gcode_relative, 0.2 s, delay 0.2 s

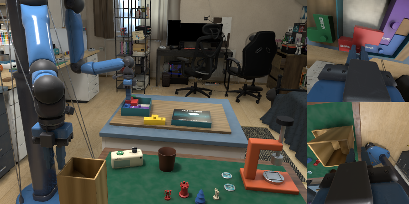R 364 -703 180, -4 2 -100, -100 -7 3, 22. L 391 215 85, 0 0 -100, 4 -100 0, 16. Base. Camera 702 -1304 592, -9 94 -33, 99 11 2

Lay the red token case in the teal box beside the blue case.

T1 G91 G1 X0.0 Y0.0 Z0.0 A0.0 B0.0 C0.0 S23.6
T2 G91 G1 X0.2 Y-0.7 Z-5.5 A0.0 B0.0 C0.0 S0.0
